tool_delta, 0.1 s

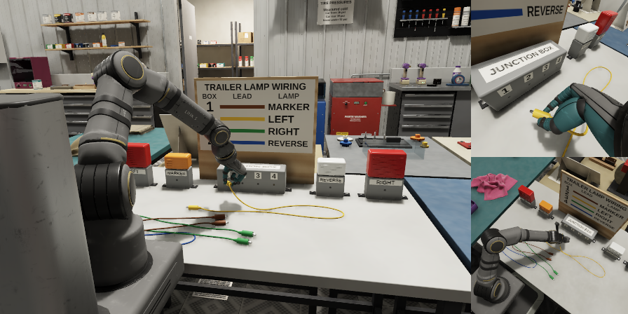R -29 394 1030, -37 85 39, 93 34 14, 4, tips 13 27 104, 13 49 105, 5 38 53. Base. Camera 463, -1 29 96, 100 3 0

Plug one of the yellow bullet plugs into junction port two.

R507527508475526519496t501511497i502490496m500500500 B500500500
